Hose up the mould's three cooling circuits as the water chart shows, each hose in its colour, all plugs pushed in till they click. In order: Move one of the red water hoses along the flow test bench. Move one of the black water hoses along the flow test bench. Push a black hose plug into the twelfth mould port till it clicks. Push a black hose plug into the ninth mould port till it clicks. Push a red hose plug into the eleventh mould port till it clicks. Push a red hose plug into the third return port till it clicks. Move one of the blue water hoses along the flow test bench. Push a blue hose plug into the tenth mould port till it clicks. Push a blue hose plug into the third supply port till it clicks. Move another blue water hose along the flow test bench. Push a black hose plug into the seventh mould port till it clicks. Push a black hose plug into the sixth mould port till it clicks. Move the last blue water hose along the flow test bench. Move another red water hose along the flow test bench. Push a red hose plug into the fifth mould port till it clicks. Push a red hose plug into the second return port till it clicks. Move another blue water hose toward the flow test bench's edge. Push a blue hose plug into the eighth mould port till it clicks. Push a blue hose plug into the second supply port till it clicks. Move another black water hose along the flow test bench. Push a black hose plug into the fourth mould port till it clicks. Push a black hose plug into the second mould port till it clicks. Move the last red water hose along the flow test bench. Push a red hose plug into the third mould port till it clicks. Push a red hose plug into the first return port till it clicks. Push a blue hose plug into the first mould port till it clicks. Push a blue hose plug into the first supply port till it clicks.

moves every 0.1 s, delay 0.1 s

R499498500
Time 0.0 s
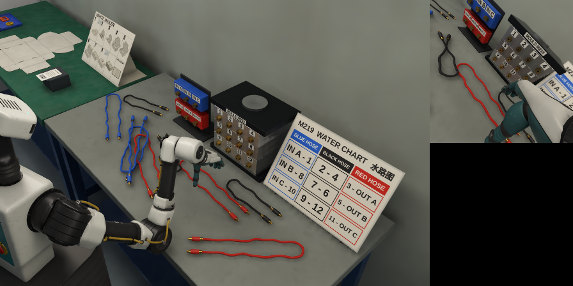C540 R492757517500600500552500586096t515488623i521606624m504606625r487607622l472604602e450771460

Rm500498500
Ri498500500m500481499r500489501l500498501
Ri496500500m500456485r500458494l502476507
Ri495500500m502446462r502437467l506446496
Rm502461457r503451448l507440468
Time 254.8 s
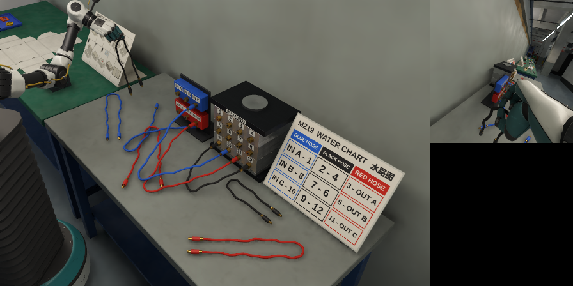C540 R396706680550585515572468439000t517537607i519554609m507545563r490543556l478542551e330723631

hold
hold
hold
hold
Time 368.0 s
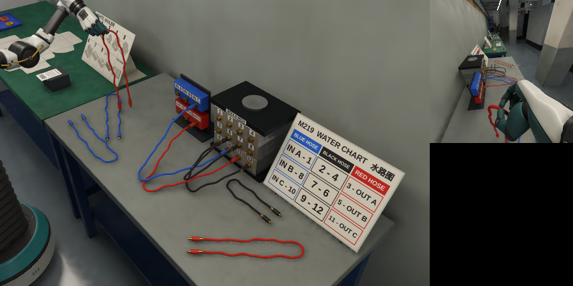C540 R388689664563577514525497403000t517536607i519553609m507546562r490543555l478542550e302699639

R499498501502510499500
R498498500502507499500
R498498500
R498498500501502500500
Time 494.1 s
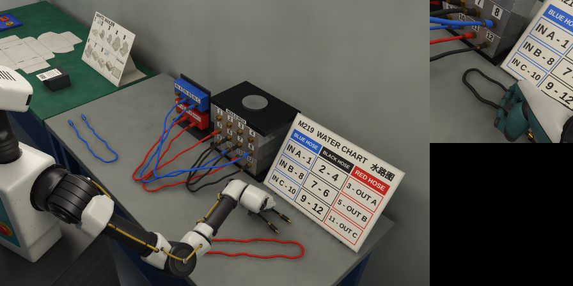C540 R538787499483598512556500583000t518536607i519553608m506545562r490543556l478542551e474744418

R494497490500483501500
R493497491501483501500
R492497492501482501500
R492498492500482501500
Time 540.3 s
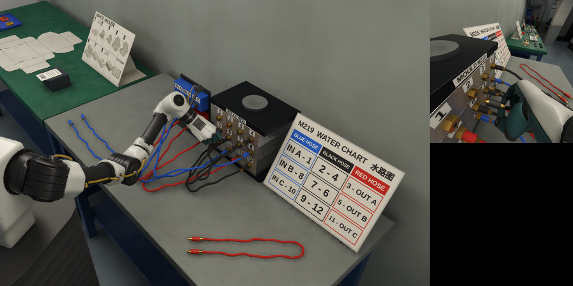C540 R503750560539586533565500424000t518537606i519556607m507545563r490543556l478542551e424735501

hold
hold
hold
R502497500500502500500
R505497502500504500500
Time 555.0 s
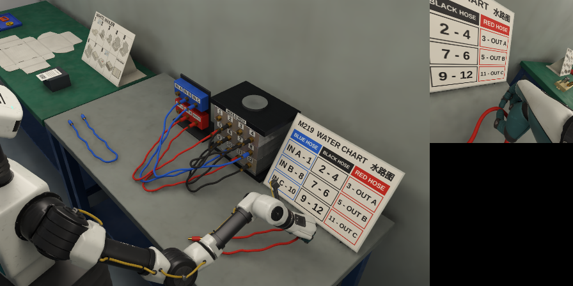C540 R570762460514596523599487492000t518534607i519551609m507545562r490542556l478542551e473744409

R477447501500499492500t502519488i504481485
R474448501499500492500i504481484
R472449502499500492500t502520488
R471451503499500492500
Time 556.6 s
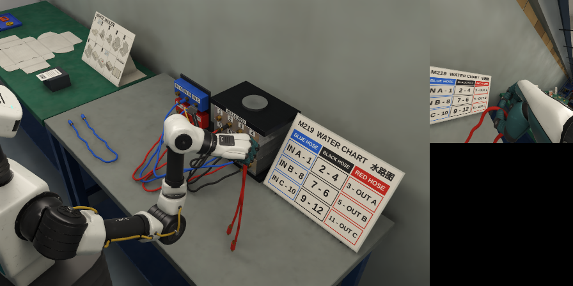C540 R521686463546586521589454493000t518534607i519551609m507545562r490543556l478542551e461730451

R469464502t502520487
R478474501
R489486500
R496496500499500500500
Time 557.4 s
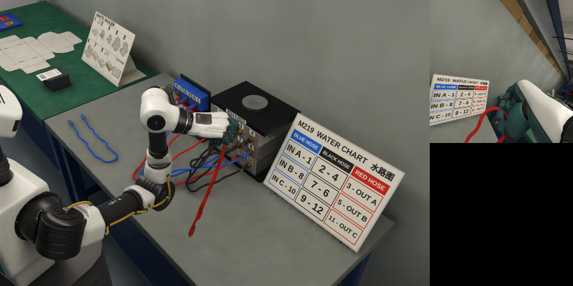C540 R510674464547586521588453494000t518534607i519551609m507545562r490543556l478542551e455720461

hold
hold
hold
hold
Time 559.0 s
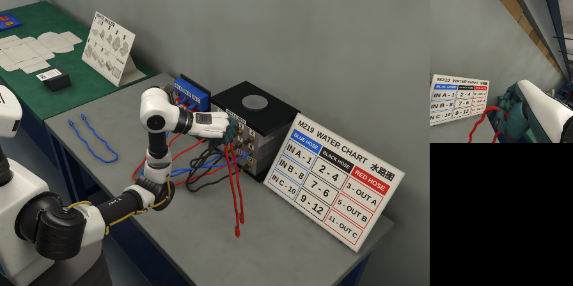C540 R510674464547586521588453494000t518534607i519551609m507545562r490543556l478542551e455720461

hold
hold
hold
hold
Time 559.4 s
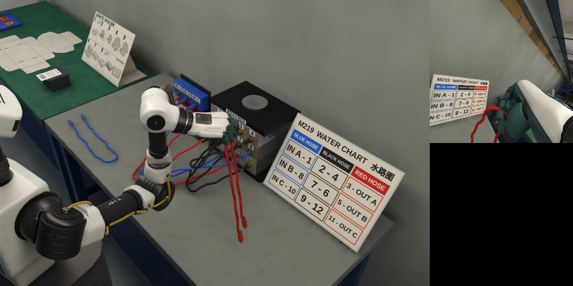C540 R510673464547586521588453494000t518534607i519551609m507545562r490543556l478542551e455720461

hold
hold
hold
hold
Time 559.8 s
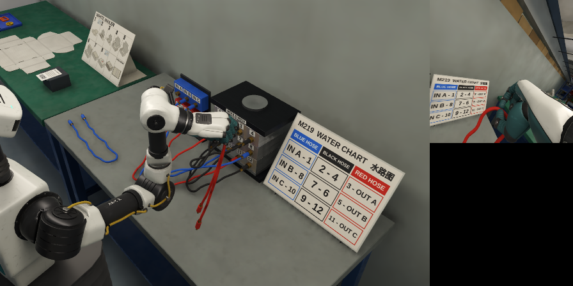C540 R510673464547586521588453494000t518534607i519551609m507545562r490543556l478542551e455720461

hold
hold
hold
hold
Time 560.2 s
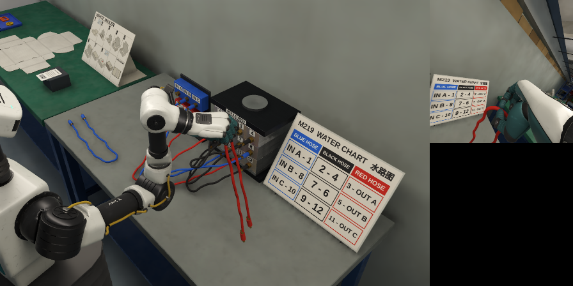C540 R510674464547586521588453494000t518534607i519551609m507545562r490543556l478542551e455720461

hold
hold
hold
hold
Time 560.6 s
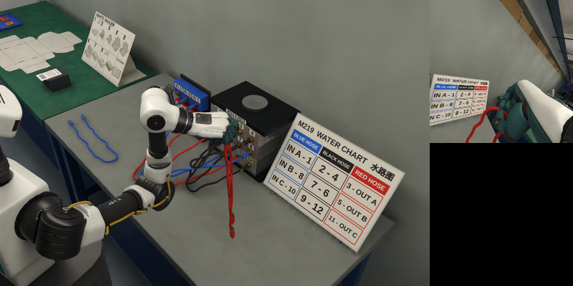C540 R510673464547586521588453494000t518534607i519551609m507545562r490543556l478542551e455720461

hold
hold
hold
hold
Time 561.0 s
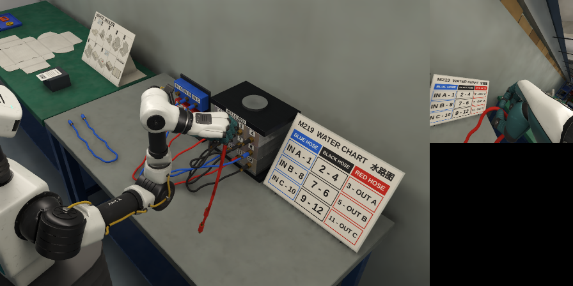C540 R510673464547586521588453494000t518534607i519551609m507545562r490543556l478542551e455720461

hold
hold
hold
hold
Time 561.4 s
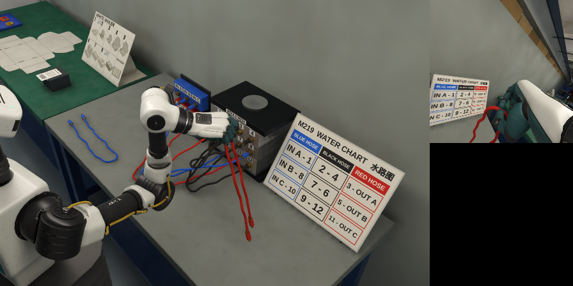C540 R510674464547586521588453494000t518534607i519551609m507545562r490543556l478542551e455720461

hold
hold
hold
hold
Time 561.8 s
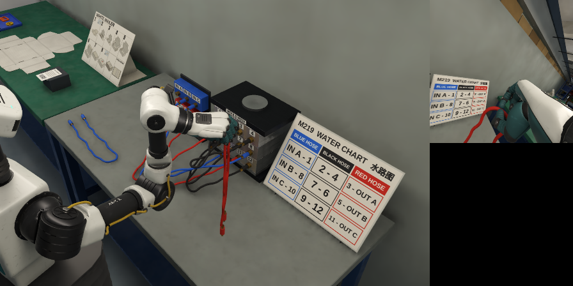C540 R510673464547586521588453494000t518534607i519551609m507545562r490543556l478542551e455720461

hold
hold
hold
hold
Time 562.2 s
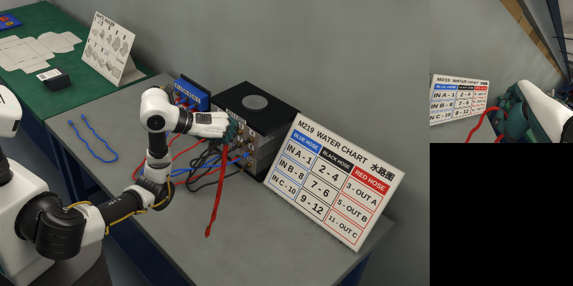C540 R510673464547586521588453494000t518534607i519551609m507545562r490543556l478542551e455720461

hold
hold
hold
hold
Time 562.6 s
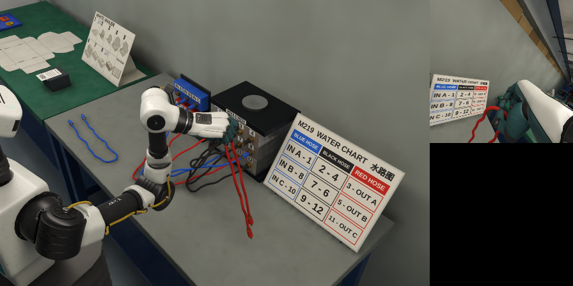C540 R510674464547586521588453494000t518534607i519551609m507545562r490543556l478542551e455720461

hold
hold
R509488505503506502500
R519479511505512504500
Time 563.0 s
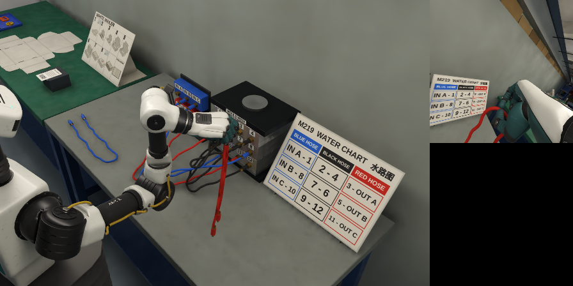C540 R510673464547586521588453493000t518534607i519551609m507545562r490543556l478542551e456718461

R524475513507517505500
R524478512508519505500
R522480510509520504500
R520483508510520504500
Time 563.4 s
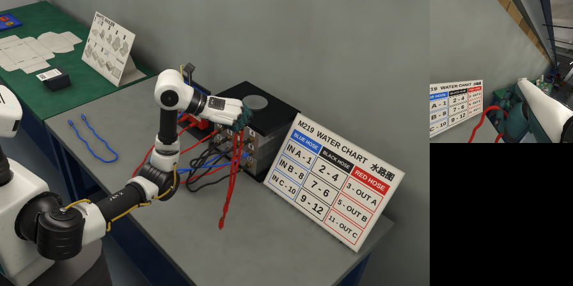C540 R521664469545587518586462466000t518534607i519551609m507545562r490543556l478542551e461706463

R518486507510520503500
R518487506510520502500
R518489506510520501500
R517491505511519500500
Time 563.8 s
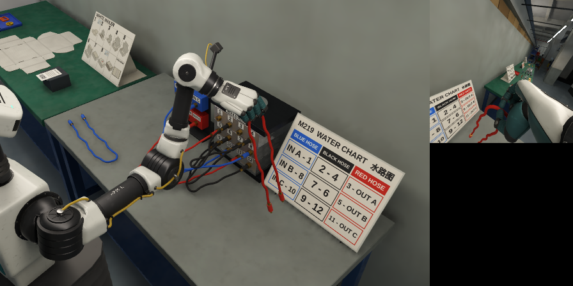C540 R530659472547587517573473438000t518534607i519551609m507545562r490543556l478542551e464695462

R517493505511519499500
R518494504510520498500
R518496503510520498500
R518497502510519497500
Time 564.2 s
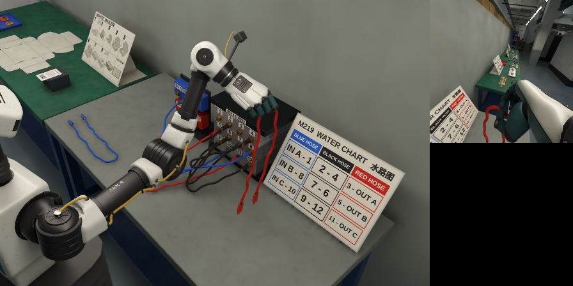C540 R539657474552584515552483416000t518534607i519551609m507545562r490543556l478542551e465686461

R517498500509519496500
R516498499509519496500
R515498496508518495500
R513498492508517495500
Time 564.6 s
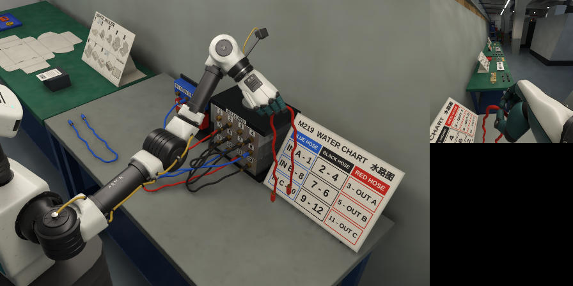C540 R547657474560580510526493404000t517534607i519551609m507545562r490543556l478542551e466675459

R508498487506514496500
R502497484504509497500
R499498488502505498500
hold
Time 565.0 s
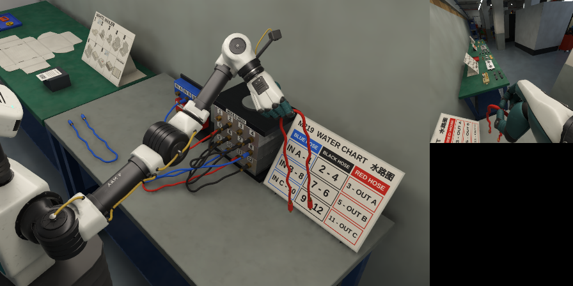C540 R551657469565576505508499400000t517534607i519551609m507545562r490543556l478542551e468673457

hold
hold
hold
B500501500
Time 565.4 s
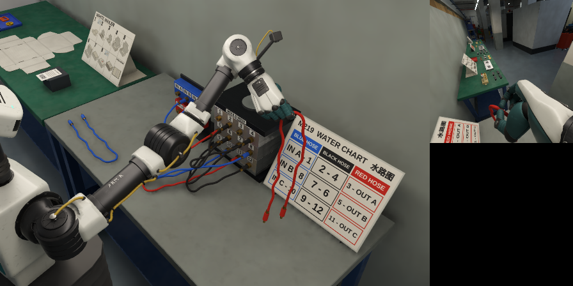C540 R551657469565576504507500400000t517534607i519551609m507545562r490543556l478542551e468673457

B500504501
B501509502
B502516503
B503522504
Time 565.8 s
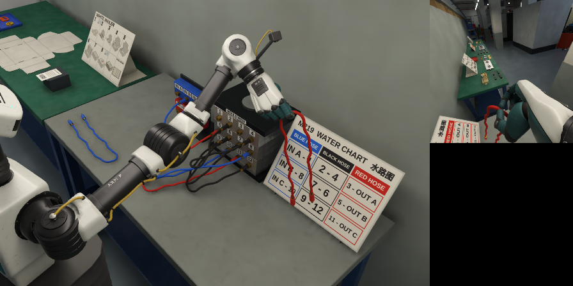C540 R550657470565576505508500400000t517534607i519551609m507545562r490543556l478542551e465673460

B504528506
B504533507
B505538508
B505542509
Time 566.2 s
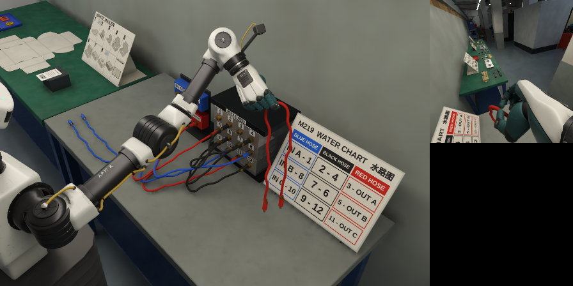C540 R539657483565576506509499400000t517534607i519551609m507545562r490543556l478542551e454673471

B506548510
B506553511
B506556511
B507560512
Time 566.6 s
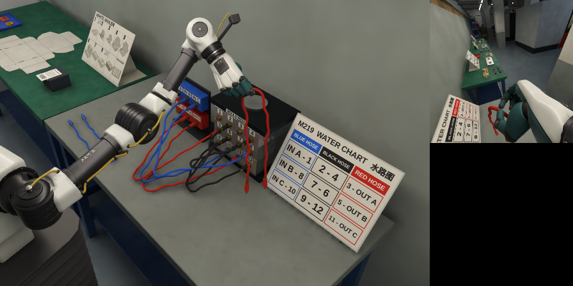C540 R522657502565576508512500401000t517534607i519551609m507545562r490543556l478542551e437673489

B508563513
B508566514
B508569515
B508571515
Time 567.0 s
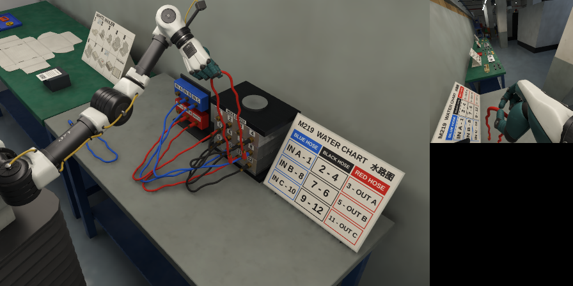C540 R499657527565576510516500401000t517534607i519551609m507545562r490543556l478542551e414673511

B508573515
B508575515
B508575515
B509575516
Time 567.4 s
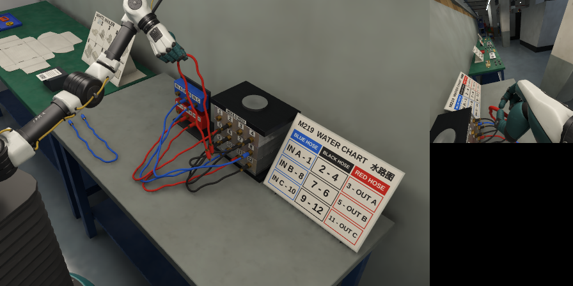C540 R470657554564576513521499402000t517534607i519551609m507545562r490543556l478542551e386673534

B509575516
B509574515
B508573515
B508572515
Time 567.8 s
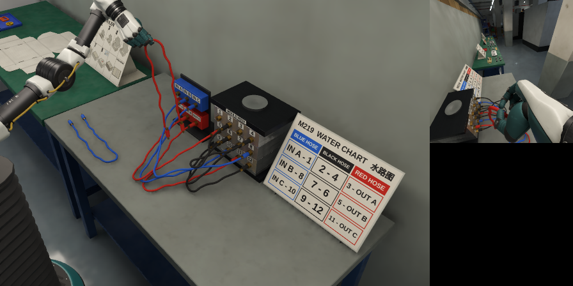C540 R441657580563576516525499403000t517534607i519551609m507545562r490543556l478542551e358673556

B508570515
B508568514
B507565513
B507562513
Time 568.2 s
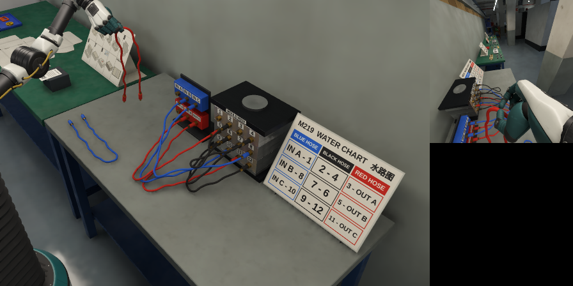C540 R412657603563576519529499404000t517534607i519551609m507545562r490543556l478542551e331673575

B507559512
B506554511
B506549510
B506546510
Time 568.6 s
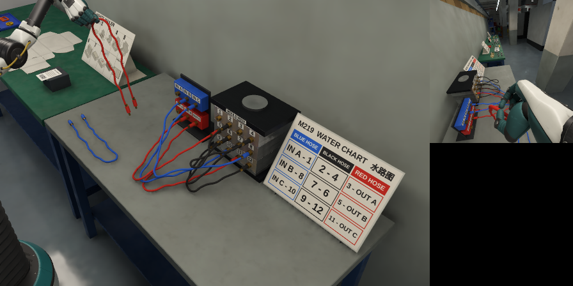C540 R388657621562576521533499405000t517534607i519551609m507545562r490543556l478542551e309673589

B505540508
B504534507
B503529506
B503524505
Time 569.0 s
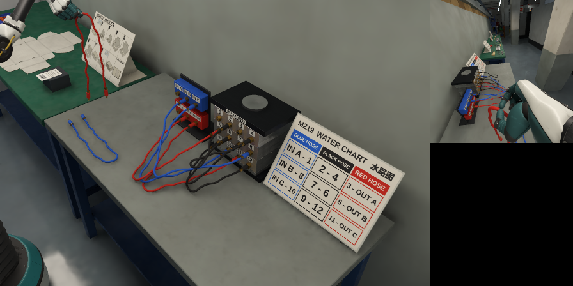C540 R371657632562576522535499406000t517534607i519551609m507545562r490543556l478542551e294673598

B502518504
B501512503
B501506501
hold
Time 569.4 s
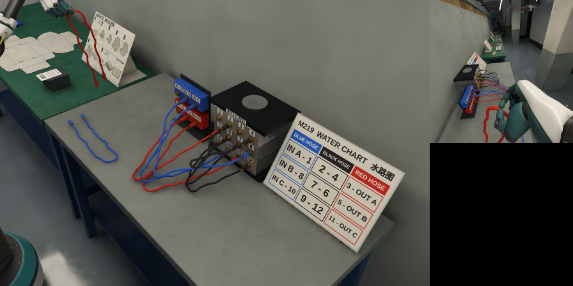C540 R364657637561576523536499407000t517534607i519551609m507545562r490543556l478542551e288673602

hold
hold
hold
hold
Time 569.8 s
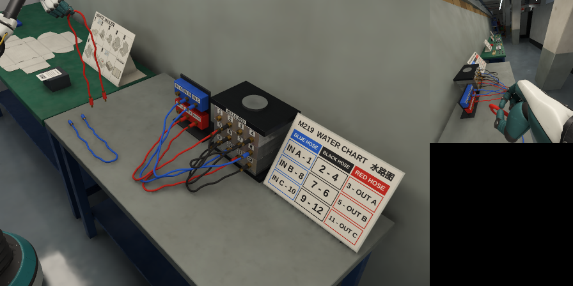C540 R365657637561576523536500407000t517534607i519551609m507545562r490543556l478542551e288673602

hold
hold
hold
hold
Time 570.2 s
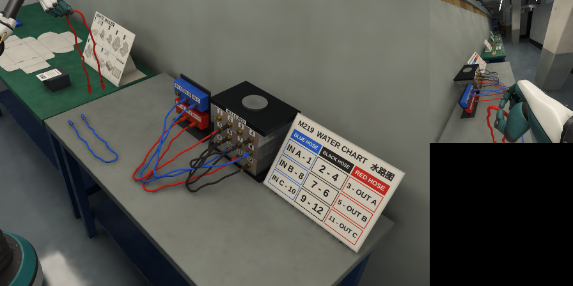C540 R364657637561576523536499407000t517534607i519551609m507545562r490543556l478542551e288673602

R498498499
hold
hold
hold
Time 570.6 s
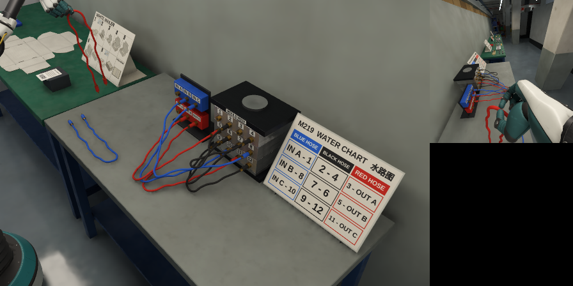C540 R364657637561576523536500407000t517534607i519551609m507545562r490543556l478542551e288673602

hold
hold
hold
hold
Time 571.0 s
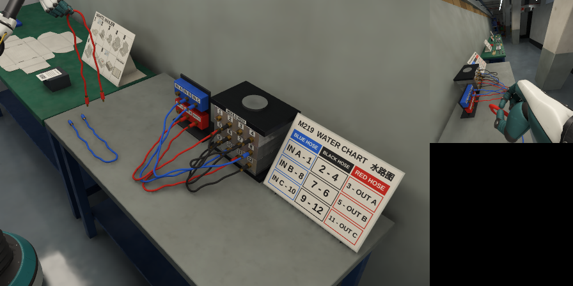C540 R364657637561576523536500407000t517534607i519551609m507545562r490543556l478542551e288673602

hold
hold
hold
hold
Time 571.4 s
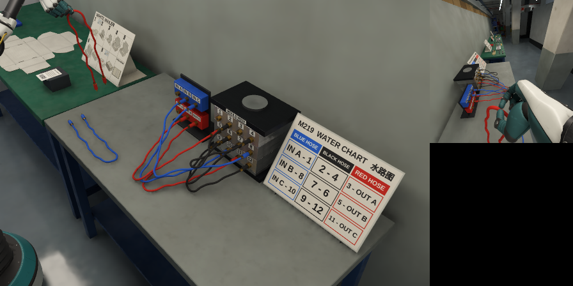C540 R364657637561576523536500407000t517534607i519551609m507545562r490543556l478542551e288673602

hold
hold
B501500500
B504498499
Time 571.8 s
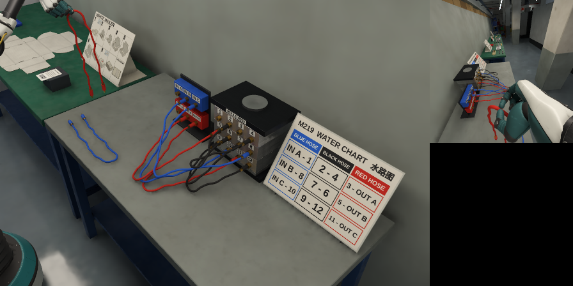C540 R364657637561576523536500407000t517534607i519551609m507545562r490543556l478542551e288673602

B508496499
B508496499
hold
hold
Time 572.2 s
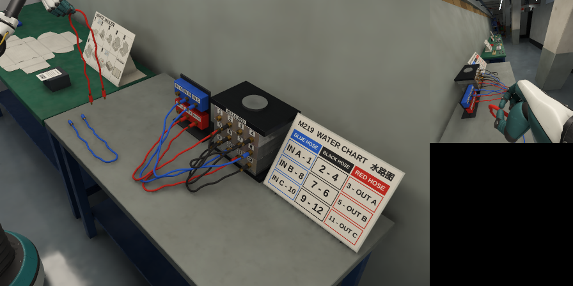C540 R367658639561576523535499407000t517534607i519551609m507545562r490543556l478542551e291672604

hold
hold
hold
hold
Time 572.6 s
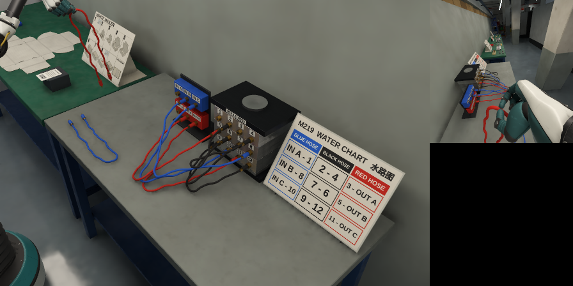C540 R366657638561575523535500407000t517534607i519551609m507545562r490543556l478542551e290673604

hold
hold
hold
hold
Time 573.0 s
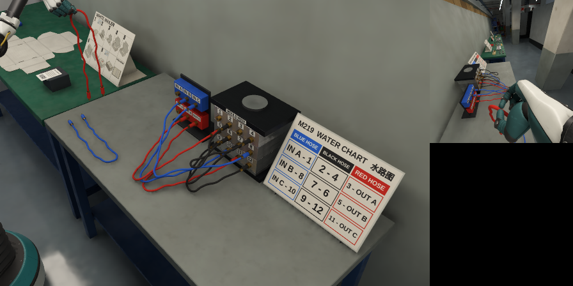C540 R367657639561576523535500406000t517534607i519551609m507545562r490543556l478542551e290673604

hold
hold
R503511502
R507523505
